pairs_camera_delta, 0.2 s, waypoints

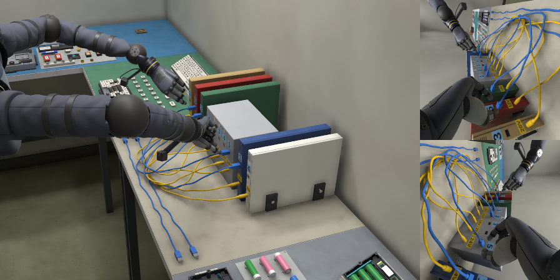R 16 21 1599, 68 49 55, -30 -51 81, 10, tips 16 29 124, 15 66 126, 7 42 71, -10 41 61, -22 39 55. L -100 -142 1878, 65 50 57, -37 -46 81, 10, tips 17 -30 124, 16 -66 125, 6 -43 69, -10 -40 61, -22 -40 54. Base. Camera 983, 1 -86 -50

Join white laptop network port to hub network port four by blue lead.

R: position x=-11 y=+1 z=-16 rotation rx=-0.3 ry=+4.1 rz=+1.9 grip=+1 thumb thumb_x=+0 thumb_y=+0 thumb_z=+0 index index_x=+1 index_y=+0 index_z=+0 middle middle_x=-1 middle_y=+0 middle_z=+2 ring ring_x=+0 ring_y=-1 ring_z=+3 little little_x=+0 little_y=+0 little_z=+2 | L: position x=-14 y=-3 z=-7 rotation rx=+0.0 ry=-4.3 rz=-2.5 thumb thumb_x=-2 thumb_y=+1 thumb_z=+0 index index_x=+0 index_y=+0 index_z=+0 middle middle_x=+0 middle_y=+1 middle_z=+3 ring ring_x=-1 ring_y=+0 ring_z=+2 little little_x=+0 little_y=+0 little_z=+2 | base forward=+0 left=+0 turn_left=+0.0
